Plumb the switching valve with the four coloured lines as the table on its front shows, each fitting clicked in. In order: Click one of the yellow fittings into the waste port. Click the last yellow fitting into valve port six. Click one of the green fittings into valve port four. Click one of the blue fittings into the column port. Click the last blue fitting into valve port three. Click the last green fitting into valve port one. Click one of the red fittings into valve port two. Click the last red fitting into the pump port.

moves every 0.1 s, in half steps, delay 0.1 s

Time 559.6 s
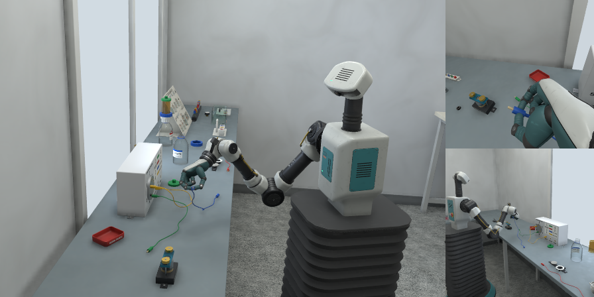C518 R480671639509568427400503491001t518535606i519556608m506546562r490543555l477543550e562690687

R488392476481488499500
R493390480482488497500
R494388481482488497500
R497388480482488497500
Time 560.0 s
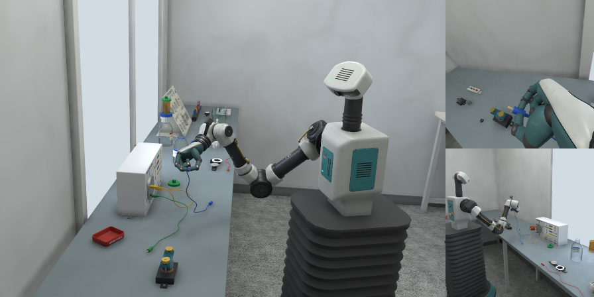C518 R477650634516557419402503483001t518535606i519556608m506546562r490543555l477543550e549680687

R503388482484488498500
R511386485484486498500
R518388489486486499500
R525388493487486498500
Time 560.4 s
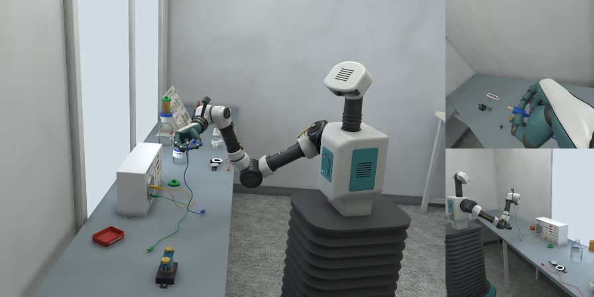C518 R477628631525547415404503474001t518535606i519556608m506546562r490543555l477543550e539669686

R529388494488484499500
R531388495488484499500
R531396495488486499500
R528406496491488499500
